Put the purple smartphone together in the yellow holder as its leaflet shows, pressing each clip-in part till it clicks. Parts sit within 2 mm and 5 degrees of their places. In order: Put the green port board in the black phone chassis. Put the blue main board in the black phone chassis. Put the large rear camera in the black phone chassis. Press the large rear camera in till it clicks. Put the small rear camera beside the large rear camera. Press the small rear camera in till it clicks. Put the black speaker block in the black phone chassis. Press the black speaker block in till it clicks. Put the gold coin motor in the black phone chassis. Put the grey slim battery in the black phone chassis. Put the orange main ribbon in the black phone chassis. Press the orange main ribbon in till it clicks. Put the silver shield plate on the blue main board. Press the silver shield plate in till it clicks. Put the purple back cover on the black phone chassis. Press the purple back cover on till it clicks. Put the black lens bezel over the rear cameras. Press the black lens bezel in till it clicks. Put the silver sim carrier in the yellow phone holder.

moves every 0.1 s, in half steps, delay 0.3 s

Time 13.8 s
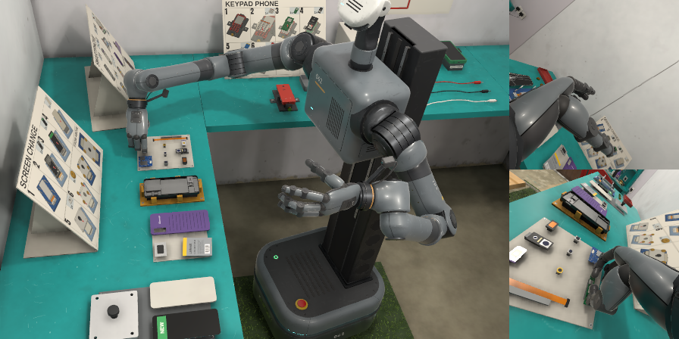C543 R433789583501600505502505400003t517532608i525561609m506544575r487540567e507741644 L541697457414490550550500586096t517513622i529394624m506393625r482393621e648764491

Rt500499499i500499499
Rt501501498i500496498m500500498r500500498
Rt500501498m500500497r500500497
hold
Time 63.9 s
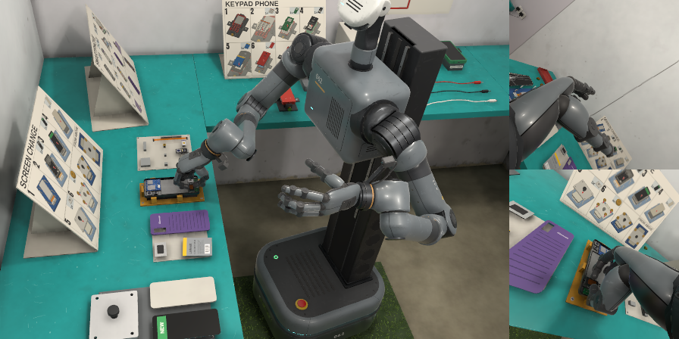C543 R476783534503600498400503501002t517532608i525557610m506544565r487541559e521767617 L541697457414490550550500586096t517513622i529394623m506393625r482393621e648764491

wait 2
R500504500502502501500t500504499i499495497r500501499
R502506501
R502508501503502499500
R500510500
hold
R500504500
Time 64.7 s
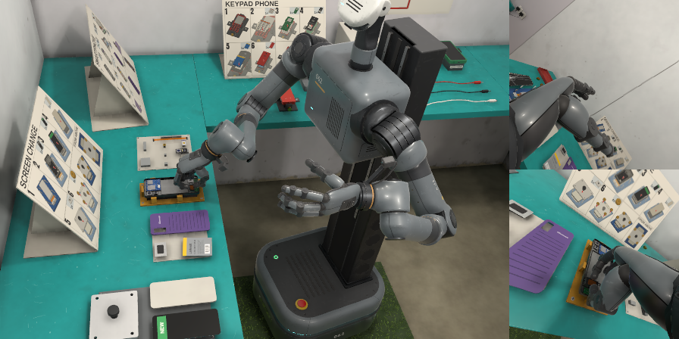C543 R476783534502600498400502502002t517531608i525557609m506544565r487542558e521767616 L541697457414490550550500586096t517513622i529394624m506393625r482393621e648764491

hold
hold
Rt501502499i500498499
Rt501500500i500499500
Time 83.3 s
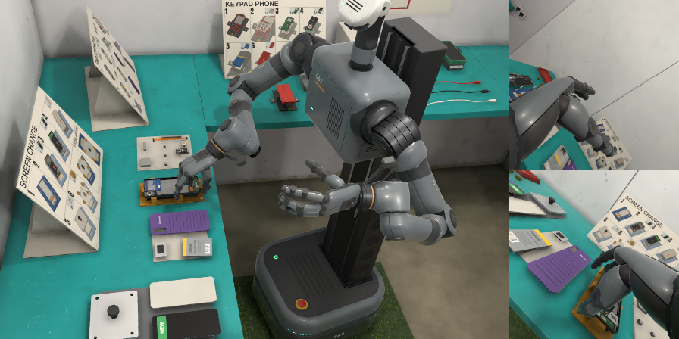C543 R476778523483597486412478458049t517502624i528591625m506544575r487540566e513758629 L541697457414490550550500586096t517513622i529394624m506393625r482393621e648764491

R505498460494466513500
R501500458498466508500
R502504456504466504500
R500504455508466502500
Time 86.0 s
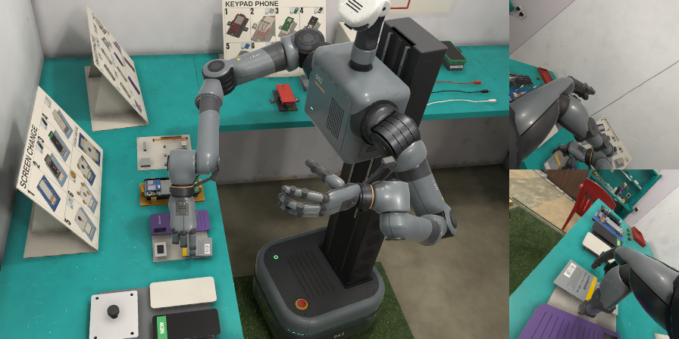C543 R479783480501600500507500400049t517502624i528591625m506544575r487540566e492722591 L541697457414490550550500586096t517513622i529394623m506393625r482393621e648764491

Rt500491499i501510500m500515534
Rt500488499i501510500m500537546
Rt500489498i501510498m500558537
Rm500546518
Rm500528502
Rm500513499
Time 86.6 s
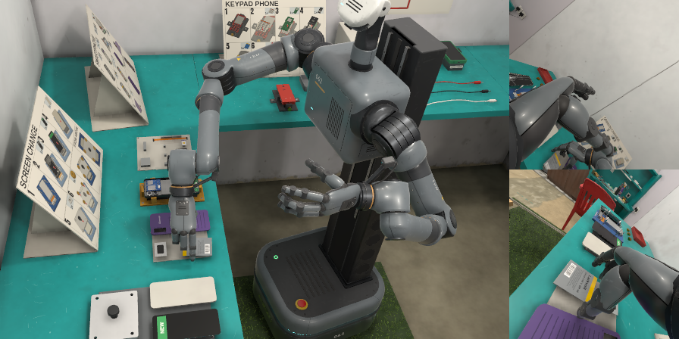C543 R479783480501600500507500400067t517494623i528600625m506555607r487540566e492722591 L541697457414490550550500586096t517513622i529394624m506393625r482393621e648764491

hold
hold
Rm500501500
hold
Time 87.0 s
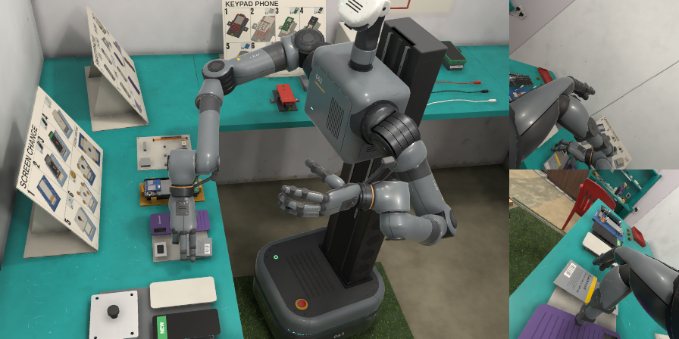C543 R479782480501600500507500400096t517487622i529603624m506603624r487540566e492722591 L541697457414490550550500586096t517513622i529394624m506393625r482393621e648764491

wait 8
R500504500t500502501i500501500m500499500
R501508498t500512502i500495500m500494500
R504512497t500511502i499489500m500488500
R503518499i499489500m500488500
R500520500t500504500i500495500m500495500
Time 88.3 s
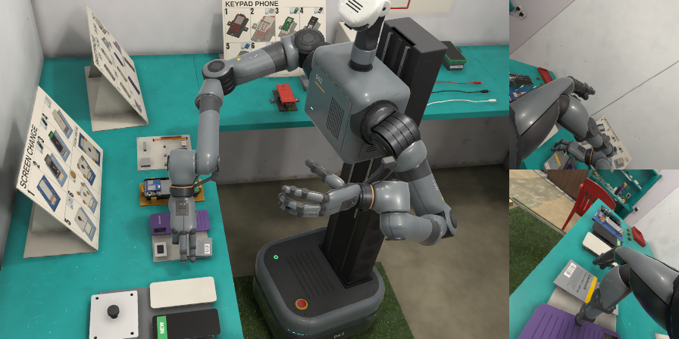C543 R479783480501600500507500400096t517488622i529604624m506607624r487540566e493722591 L541697457414490550550500586096t517513622i529394623m506393625r482393621e648764491

R500518500t500503500i500498500m500495500
R500512500t500499500m500499500
R500508500t500504500i500497500m500496500r500500499
Rt500501500i500499500m500499500r500500501
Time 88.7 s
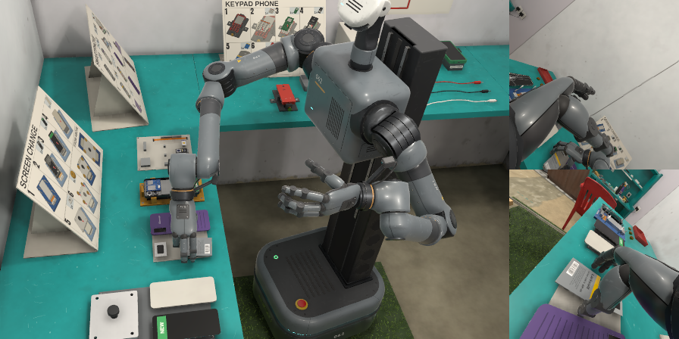C543 R479786480501600500507500400078t517499624i528593625m506595624r487540566e493724590 L541697457414490550550500586096t517513622i529394624m506393625r482393621e648764491

Rt500503500i500499500m500498500r500500499
Rt500500499i500501500m500499500r500500501
Rt500501500i500497500m500497500
Rt500504500i499495500m500495500
Rt500506500m500495500
Rt500505500i499495500m500495500
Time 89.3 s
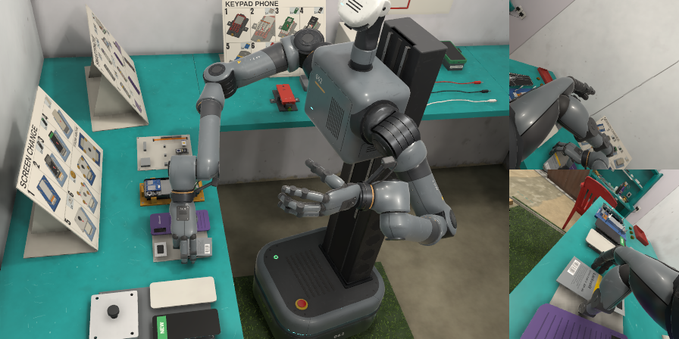C543 R479787480501600500507500400072t517502624i528591625m506592624r487540566e493724590 L541697457414490550550500586096t517513622i529394624m506393625r482393621e648764491

Rt500504500i500495500m500495500
Rt500505500i500495500m500495500
Rt499500500i500500501m500495500
Rt500502500i500499500m500499500
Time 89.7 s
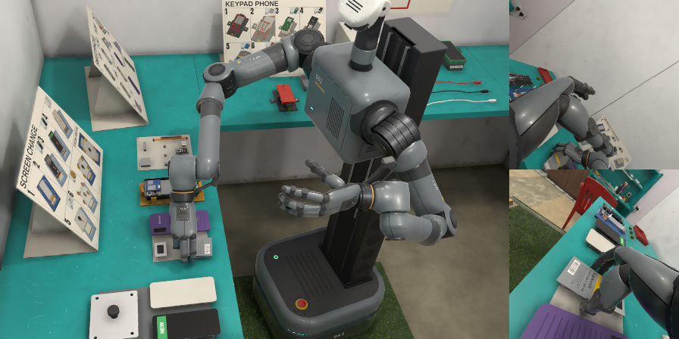C543 R479787480501600500507500400062t517507624i527585625m506586624r487540567e493724590 L541697457414490550550500586096t517513622i529394624m506393625r482393621e648764491

Rt500507500i500497500m500498500r500500498
Rt501511500i500495499m500497499r500500497
hold
Rt501510500i500495500m500495499r500500497
Rr500500497
hold
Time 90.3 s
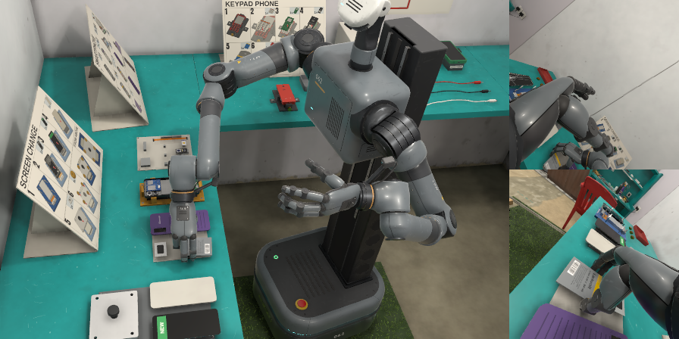C543 R479787480501600500507500400059t517508624i527583625m506584625r487540565e493724590 L541697457414490550550500586096t517513622i529394624m506393625r482393621e648764491

Rr500500497
R500500500
R500492500
R499482502r500501497
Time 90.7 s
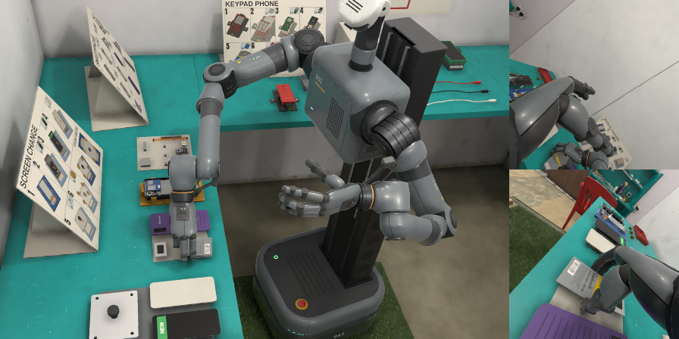C543 R479787480501600500507500400059t517508624i527583625m506583624r487540562e493724590 L541697457414490550550500586096t517513622i529394624m506393625r482393621e648764491

R499464506e490476511
R495450515e486466520
R484452541501498503500
R476466566502496505500r500501499
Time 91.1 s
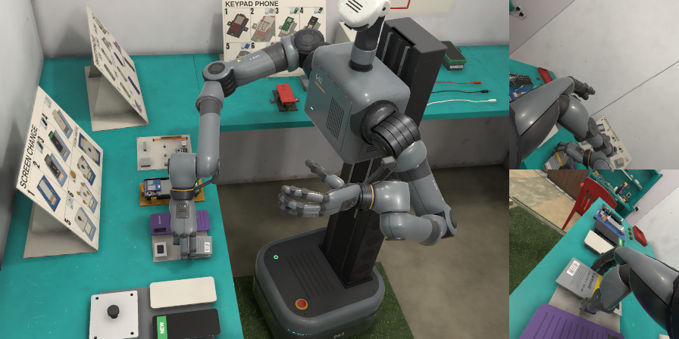C543 R479784480501600500507500400059t517508624i527583625m506583624r487541559e493723590 L541697457414490550550500586096t517513622i529394624m506393625r482393621e648764491

R469480583502496505500
R465488592504496506500
R463494596503494508500
R464500594503494508500e501484583
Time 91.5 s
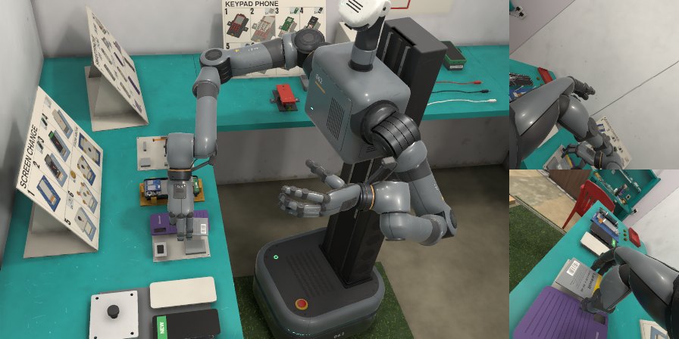C543 R475775490498600501508501400059t517508624i527583625m506583624r487542557e490718599 L541697457414490550550500586096t517513622i529394624m506393625r482393621e648764491

R466506595504494506500e504482576
R465510592502496505500e510484574
R466512586502496505500
R470514577502496505500
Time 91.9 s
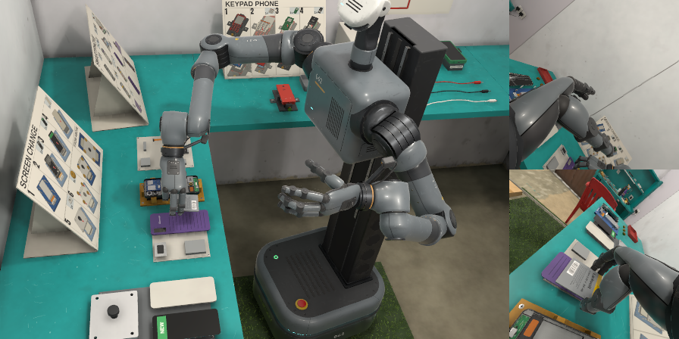C543 R467773511492600502512503401059t517508624i527583625m506583624r487542557e489715617 L541697457414490550550500586096t517513622i529394624m506393625r482393621e648764491

R477514563503496504500
R483514547503498504500
R488514528
R495514513
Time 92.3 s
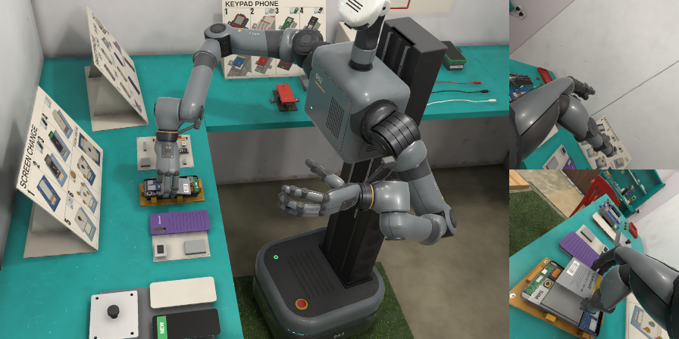C543 R460776529487599502515504401059t517508624i527583625m506583624r487542557e491713632 L541697457414490550550500586096t517513622i529394623m506393625r482393621e648764491

R497508505
hold
hold
hold
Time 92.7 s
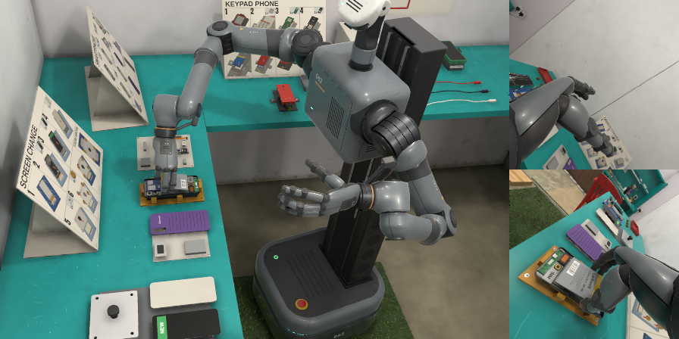C543 R458778534486599503515505401059t517508624i527583625m506583624r487542557e493713637 L541697457414490550550500586096t517513622i529394624m506393625r482393621e648764491

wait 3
R501506498500498500500
R501512498503498499500
R501512498
R504508497500500500500
hold
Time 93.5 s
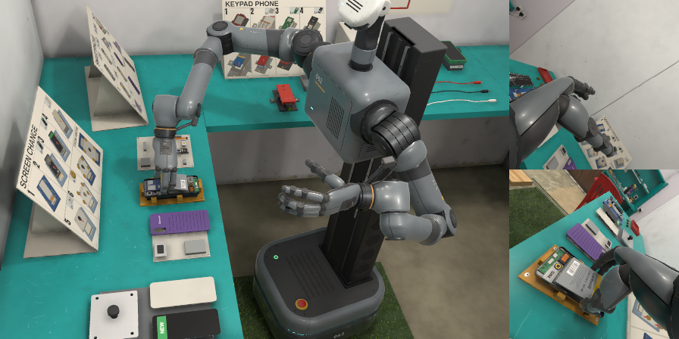C543 R458778534486599503516505401059t517508624i527583625m506583624r487542557e493714637 L541697457414490550550500586096t517513622i529394623m506393625r482393621e648764491

R503508499
hold
hold
Rt501508500i500497500m500497500r500501500
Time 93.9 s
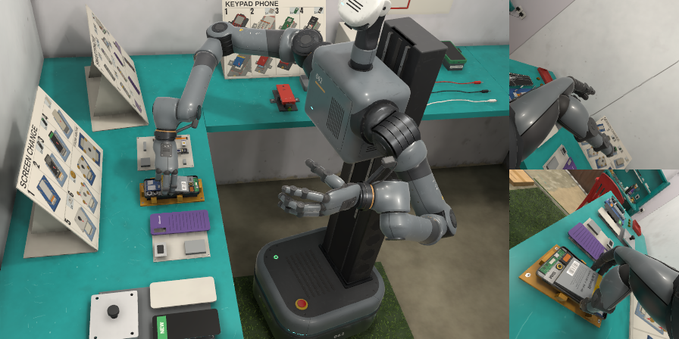C543 R459780534486599503516506401059t517508624i527583625m506583624r487542557e493714636 L541697457414490550550500586096t517513622i529394623m506393625r482393621e648764491

Rt500503500i500499500m500499500r500501500
Rt500499500i500501500m500501500r500499500
Rt500499500i500502500m500501500r500499500
Rt500498500i500503500m500502500
Rt500498500i500503500m500503500
Rt500498500i500504500
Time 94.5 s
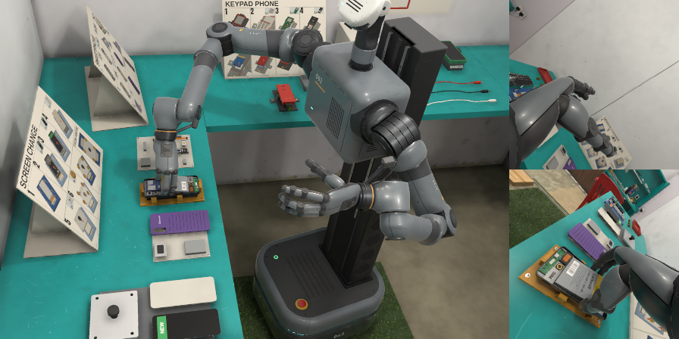C543 R459780533486599503516505401061t517506624i527583625m506584624r487542557e493714636 L541697457414490550550500586096t517513622i529394623m506393625r482393621e648764491

Rt500499500
Rt500501500i500503500
Rt500501500
hold
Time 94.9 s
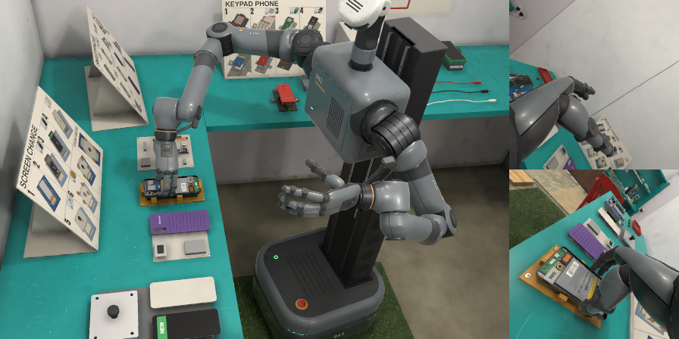C543 R459780533486599503516506401065t517504624i527586625m506587624r487542557e493714636 L541697457414490550550500586096t517513622i529394623m506393625r482393621e648764491

hold
R500496500
R500488500
R500482500m500501500r500500502
R500478500r500499505
R500482500r500499505
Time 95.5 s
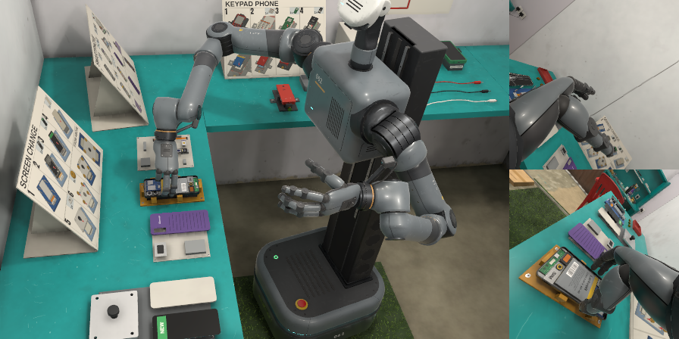C543 R459779533486599504516506402066t517505624i527588625m506587624r487542557e493714636 L541697457414490550550500586096t517513622i529394623m506393625r482393621e648764491

R500488500m500501500r500499506
Rr500499505
hold
Rr500500503
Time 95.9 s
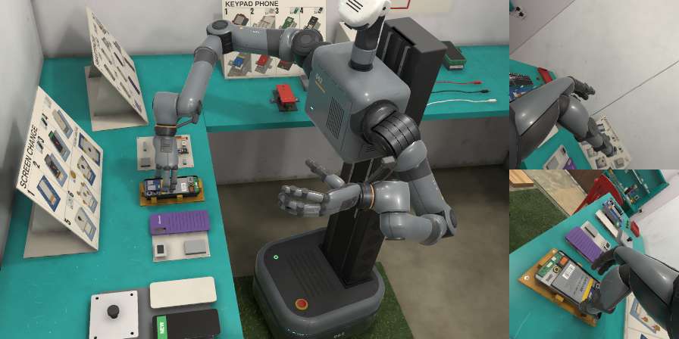C543 R459775533486599504516506401066t517505624i527588625m506588624r487541561e493713636 L541697457414490550550500586096t517513622i529394624m506393625r482393621e648764491

hold
hold
Rt500498500i500503500m500495499
Rt500493500i501509500m500479491
Rt500487500i501514500m500460470
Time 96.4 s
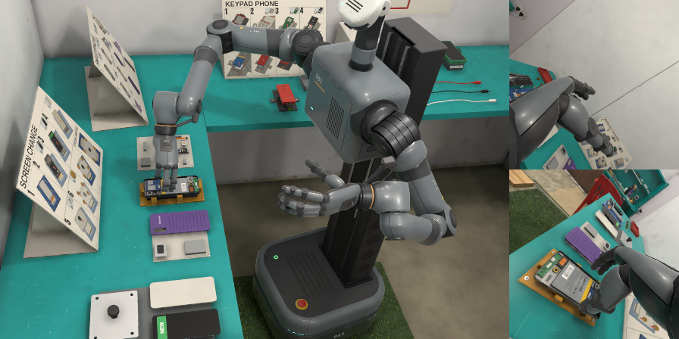C543 R459774533486599504516506401066t517505624i527588625m506588624r487540567e493712636 L541697457414490550550500586096t517513622i529394624m506393625r482393621e648764491

Rt500485498i501514499m500464459
Rt501489498m500477461
hold
hold
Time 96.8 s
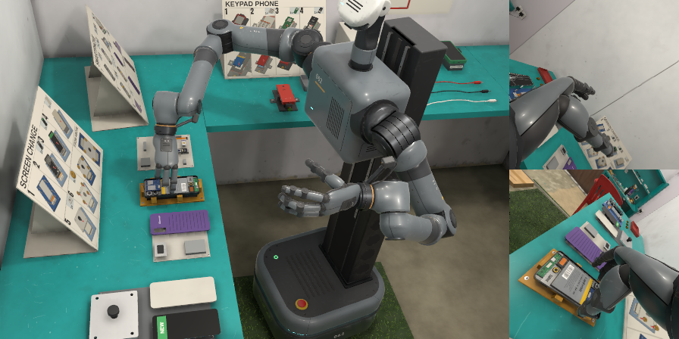C543 R459774533486599504516506401067t516495624i528600625m506557607r487540567e493712636 L541697457414490550550500586096t517513622i529394623m506393625r482393621e648764491

Rm500499497
Rt500499500m500500499
hold
hold
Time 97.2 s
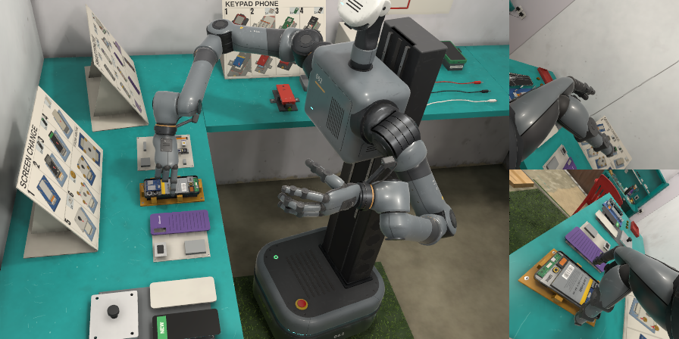C543 R459775533486599504516506401070t517488622i529605624m506544575r487540567e493712636 L541697457414490550550500586096t517513622i529394624m506393625r482393621e648764491

R496502512498500504500t500505501i500495501
R493502523495502509500t500510502i499490501
R489500539493502514500t500515502i499489501e518482545
R486500554491502518500i499488497
R485502562490504520500i499489492
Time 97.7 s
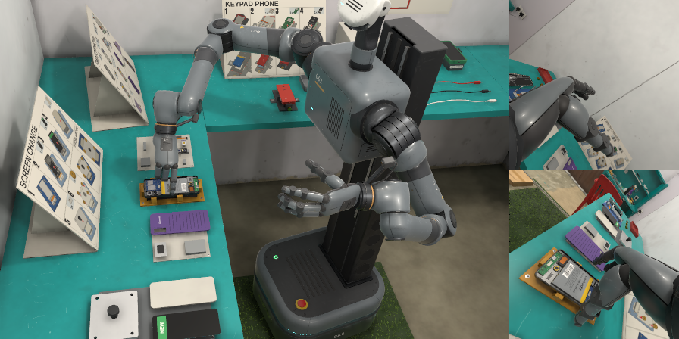C543 R458775535484599503516505401067t517489622i529602625m506544575r487540567e493712637 L541697457414490550550500586096t517513622i529394623m506393625r482393621e648764491

R482504563488504519500i499488487
R481504564488504519500t499501496i499489486
R480504566491504518500t499505492i499489491
R479506568494504513500t500510485i499490496
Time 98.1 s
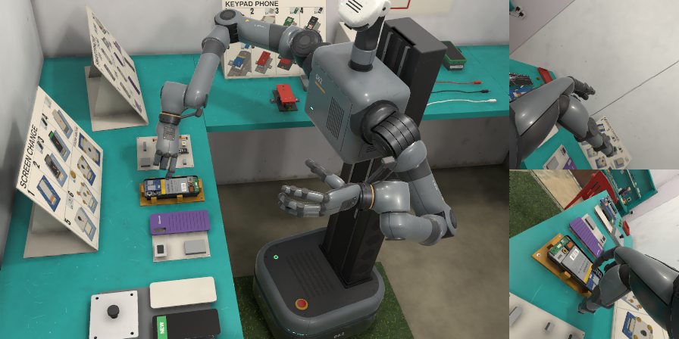C543 R455774546471596497513500401044t518503625i527585620m506544575r487540567e498709649 L541697457414490550550500586096t517513622i529394623m506393625r482393621e648764491

R477508567496504504500t500511486i499490500
R477512564498504499500t500510490i499489500
R475514563501506494500t500510496i500495500
R475514563503506486500t500510499i499495500
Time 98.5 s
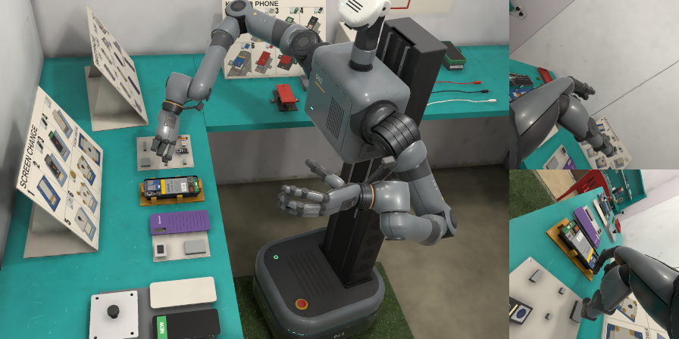C543 R450775561461592491510495401030t517511614i526572609m506544575r487540567e507706661 L541697457414490550550500586096t517513622i529394623m506393625r482393621e648764490

R477516560505504480500t500511500
R478516552507502477500t500509500
R480516544507502477500t500498499i500498499
R480516544507504477500t501499499i500496498m500500497r500500498
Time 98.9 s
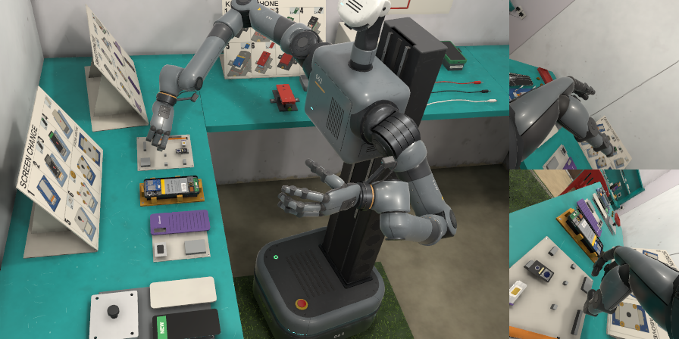C543 R445777575467594493506495400014t517523608i525564609m506544575r487540567e511702665 L541697457414490550550500586096t517513622i529394624m506393625r482393621e648764491

R482516545507504477500t500500499i500500499m500500499r500499500
R482518545507502477500t500503500i500501500m500500501r500500501
R483520543507502477500t499504500i500502501m500500502r500500501e481508484
R486526533505502480500t500501500i500499500m500500501
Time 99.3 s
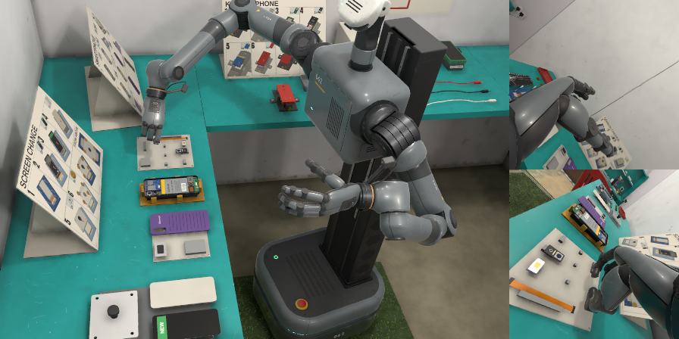C543 R441781585483599498504499400009t518526607i525560608m506544574r487540566e510704663 L541697457414490550550500586096t517513622i529394623m506393625r482393621e648764491

R490530524505502487500t501502499i500496499m500500497r500500497
R495530515t501500500i500499500m500500499r500500499
R497520505t500501501i500501501m500500501r500500501
R500512500500500500500t499501501i500503501m500500502r500500502
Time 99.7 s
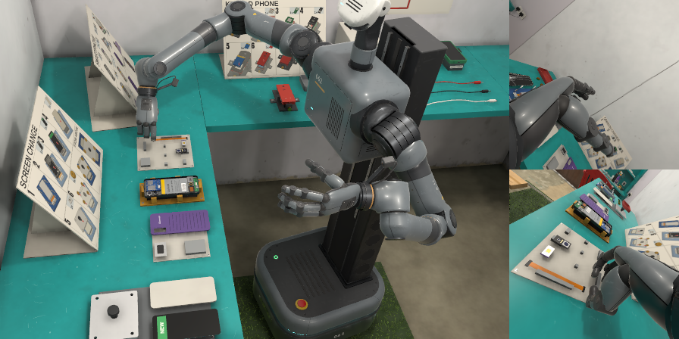C543 R438785593499600503503503400006t517530607i525561609m506544575r487540567e506707660 L541697457414490550550500586096t517513622i529394624m506393625r482393621e648764491

Rm500500501r500500501
hold
hold
hold
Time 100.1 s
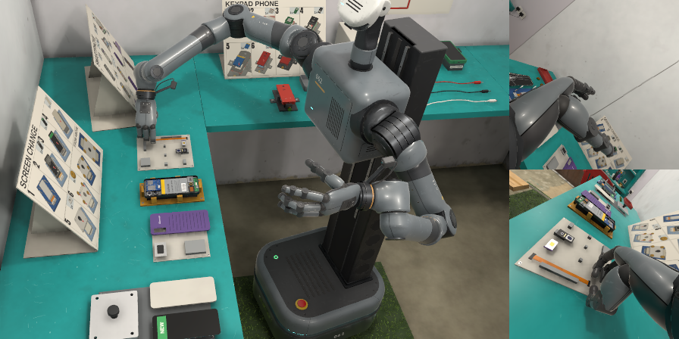C543 R438789595501600503502503400005t517530608i525561609m506544575r487540567e505709658 L541697457414490550550500586096t517513622i529394623m506393625r482393621e648764491

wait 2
R500508500
R501514498
R501516498501500498500
R500514500
R500510500
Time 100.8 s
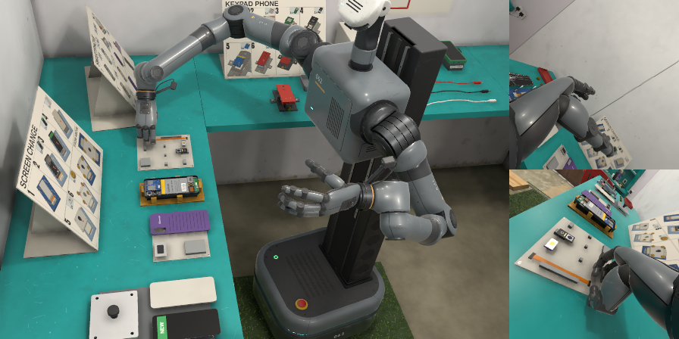C543 R438790594501600503502503400005t517531608i525562609m506544575r487540567e505709658 L541697457414490550550500586096t517513622i529394623m506393625r482393621e648764491

hold
hold
Rt501503500i500497500
Rt500505500i499495500
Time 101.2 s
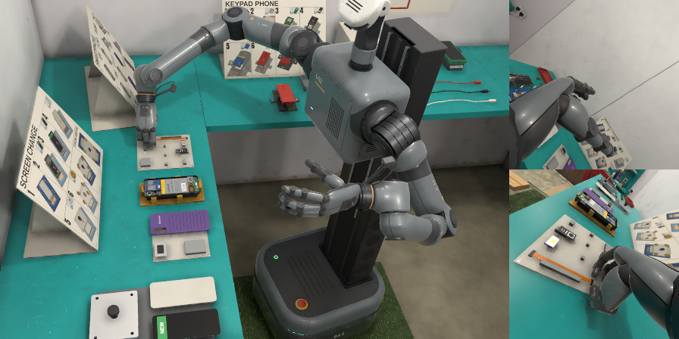C543 R438792594501600504502504400005t517531608i525562609m506544575r487540567e505711657 L541697457414490550550500586096t517513622i529394623m506393625r482393621e648764491

R500502500
Rt500504500i500495500
Rt500503500i499495500
Rt501500499i500498499
Rt501502498i500497498m500500497r500500497
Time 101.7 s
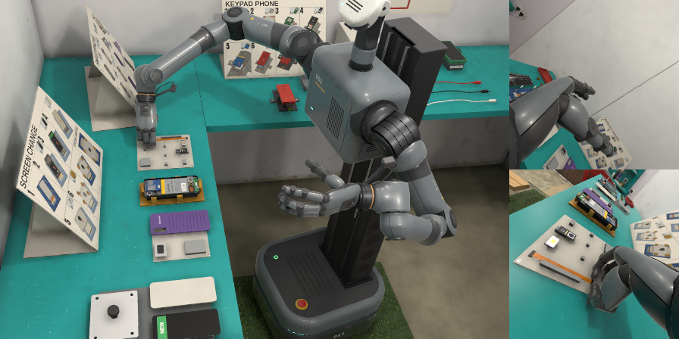C543 R438792594502600504502504400000t517535608i525558609m506544575r487540567e504711657 L541697457414490550550500586096t517513622i529394624m506393625r482393621e648764491

Rt501502497
Rt501505498i500496498m500500497r500500497
Rm500500497r500500497
Rm500500497r500500497
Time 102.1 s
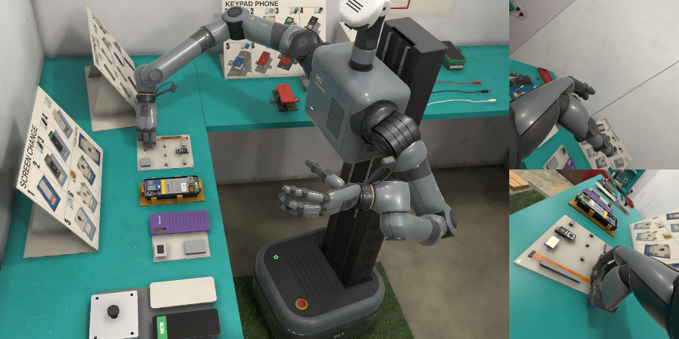C543 R438792594501600504502504400000t517534608i525556609m506544575r487540566e505711657 L541697457414490550550500586096t517513622i529394624m506393625r482393621e648764491

Rm500500497r500500497
hold
Rm500500497r500501498
R500494500
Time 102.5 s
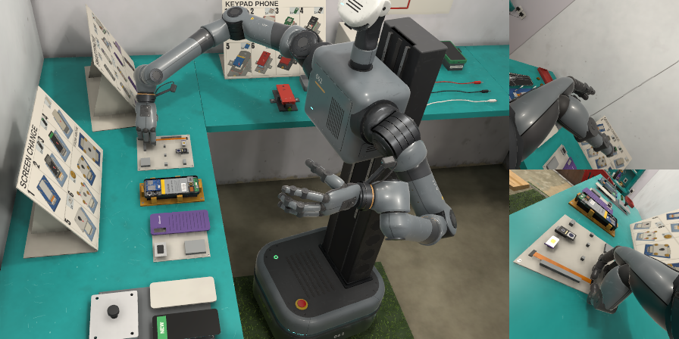C543 R438792594501600504502504400000t517534608i525556609m506544570r487540562e505711657 L541697457414490550550500586096t517513622i529394623m506393625r482393621e648764491

R500484500
R501466498
R501452494
R505450473
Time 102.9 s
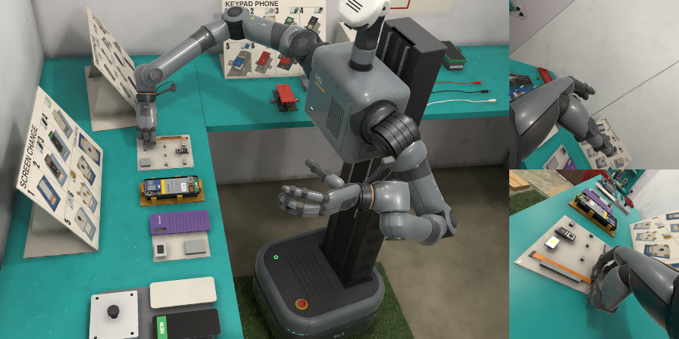C543 R438790594502600504502504400000t517535608i525556609m506544567r487541560e505710658 L541697457414490550550500586096t517513622i529394624m506393625r482393621e648764491

R509456451
R515468427e485484486
R518480411e479490476
R520490403
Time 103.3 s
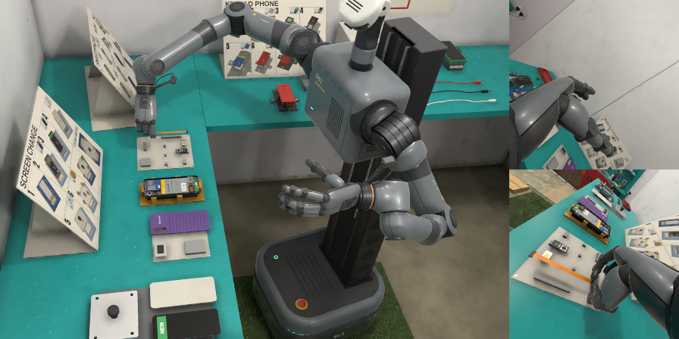C543 R439781590501600504502504400000t517535608i525556609m506544567r487541559e505707659 L541697458414490550550500586096t517513622i529394624m506393625r482393621e648764491

R520496403
R522498403
R521502405
R521508405497500501500e474508453
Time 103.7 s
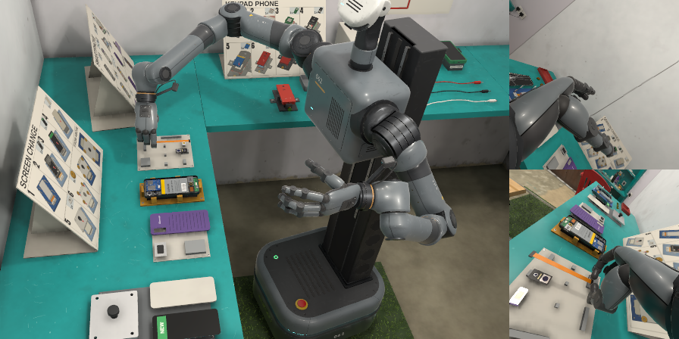C543 R443776571502600504502504400000t517535608i525556609m506544567r487541559e501706653 L541697457414490550550500586096t517513622i529394624m506393625r482393621e648764491

R519512404e473504446
R517514412e476508445
R515516425
R514520442
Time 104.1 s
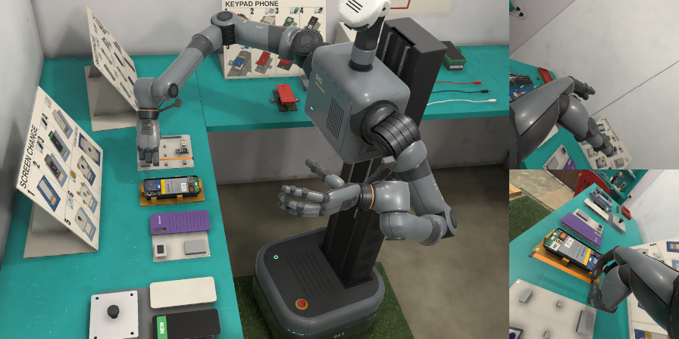C543 R447777550502600503502503400000t517535608i525556609m506544567r487541559e495708644 L541697457414490550550500586096t517513622i529394624m506393625r482393621e648764490

R510522458
R505520478
R502516492
R500510500
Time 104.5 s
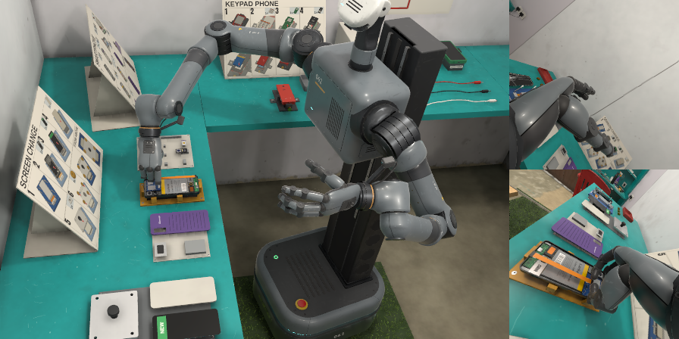C543 R450780535502600504502503400000t517535608i525557609m506544567r487541559e491711633 L541697457414490550550500586096t517513622i529394624m506393625r482393621e648764490

R499506502
hold
R500502500
hold
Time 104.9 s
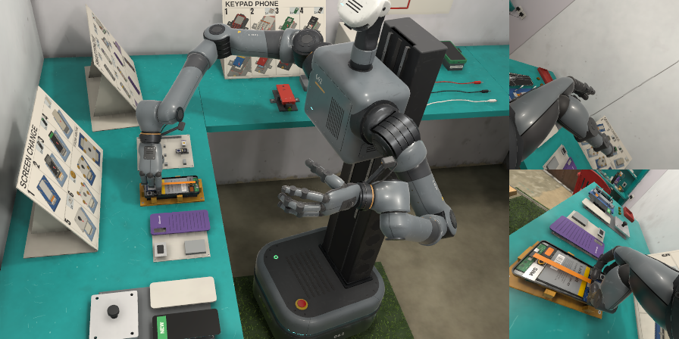C543 R451783533501600503502503400000t517535608i525556609m506544567r487541559e491713630 L541697457414490550550500586096t517513622i529394624m506393625r482393621e648764490

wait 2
R500504500499498497500
R500506500500500496500
R500510500500500496500
R500510500
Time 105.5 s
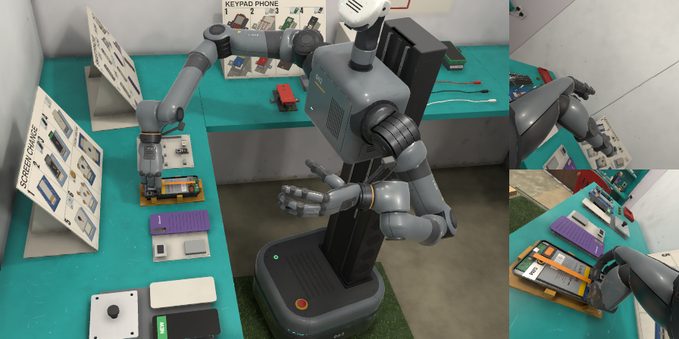C543 R451783533501600503502503400000t517535608i525557609m506544567r487541559e491713630 L541697457414490550550500586096t517513622i529394624m506393625r482393621e648764490

R499508502
hold
R500502500
hold
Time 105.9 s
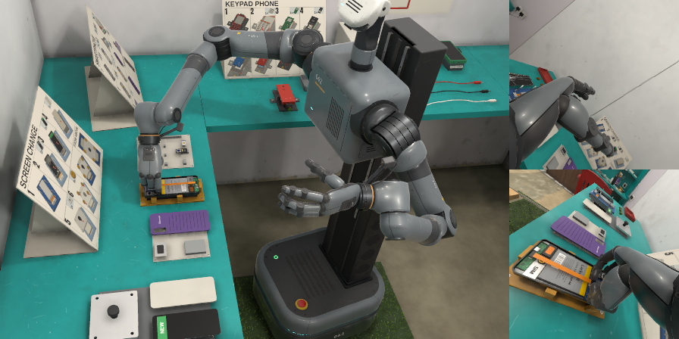C543 R451784533504600503503503400000t517535608i525557609m506544567r487541559e491714629 L541697457414490550550500586096t517513622i529394624m506393625r482393621e648764490

Rt500504498r500501499
hold
Rt500502499i500498499
Rt501500500i500499500r500499501
Rt500499500i500501500
Rt500498500i500502500
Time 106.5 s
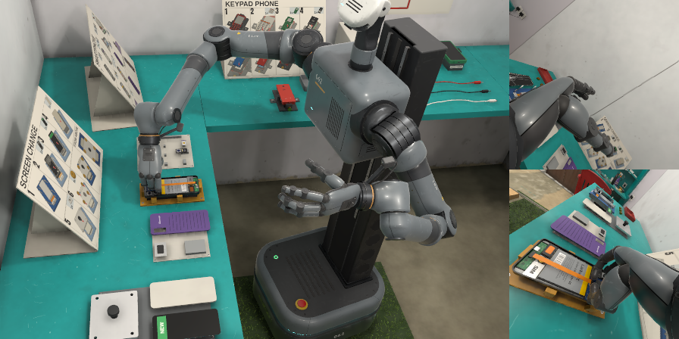C543 R451784533504600503503503400000t517535608i525556609m506544567r487542559e491715629 L541697457414490550550500586096t517513622i529394624m506393625r482393621e648764490

Rt500497500i500503500
Rt500498500i500504500m500500503r500500503
Rm500500506r500499505
Ri500501500m500500506r500499505
